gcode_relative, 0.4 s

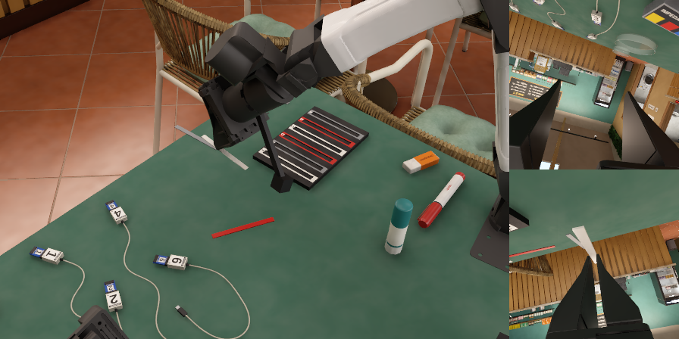R 496 -142 66, 72 -7 -70, 16 98 7, 7. L 354 303 129, 89 -16 -43, 11 98 -14, 75. Camera 53 431 701, 40 -60 -69, -83 -55 0

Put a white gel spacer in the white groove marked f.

T1 G91 G1 X-36.9 Y-68.0 Z-11.0 A0.7 B-3.2 C2.1 S6.0
